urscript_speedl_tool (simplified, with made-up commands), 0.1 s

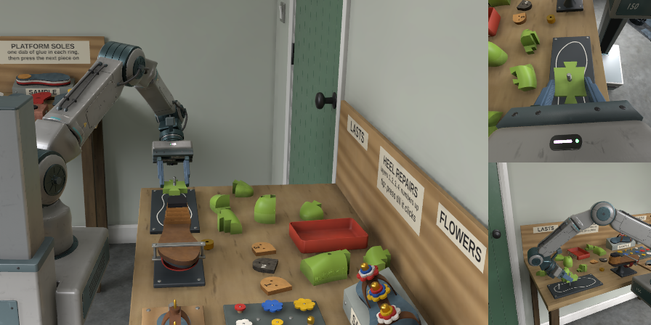R -180 641 1738, 12 68 -73, -99 -1 -17, 57. Base. Camera 709, 1 32 95, 100 -2 0

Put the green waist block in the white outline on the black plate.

speedl(in_tool([-0.073, 0.000, 0.074, 0.00, 0.00, 0.00]), a=5)
rq_move(152)
set_base([0.000, 0.000, 0.00])
